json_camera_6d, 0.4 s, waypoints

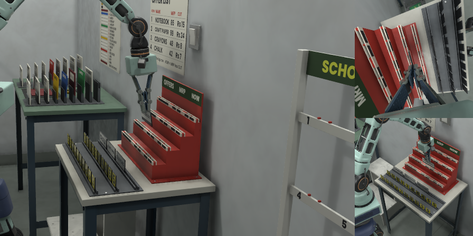R -112 -40 1663, 8 96 28, -93 17 -34, 3. Base. Camera 572, 5 -97 -24
{"arm": {"position": [-0.112, -0.040, 1.663], "rotation": [0.370, 0.229, -0.900, -0.926, 0.172, -0.336], "gripper": 0.003}, "base": [0.000, 0.000, 0.000]}

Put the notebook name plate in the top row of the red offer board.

{"arm": {"position": [-0.079, -0.121, 1.780], "rotation": [0.371, 0.232, -0.899, -0.915, 0.256, -0.311], "gripper": 0.000}, "base": [0.000, 0.000, 0.000]}
